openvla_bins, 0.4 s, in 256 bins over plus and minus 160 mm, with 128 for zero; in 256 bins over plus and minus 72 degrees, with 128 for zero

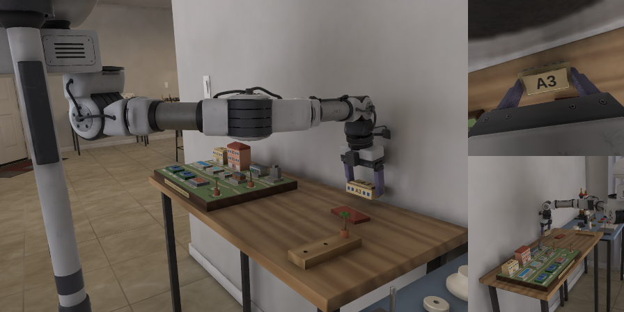R 366 85 963, 20 94 29, 47 17 -87, 89. Base. Camera 1178, -5 -98 -21

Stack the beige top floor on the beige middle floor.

88 76 161 128 127 128 186 128 128 128
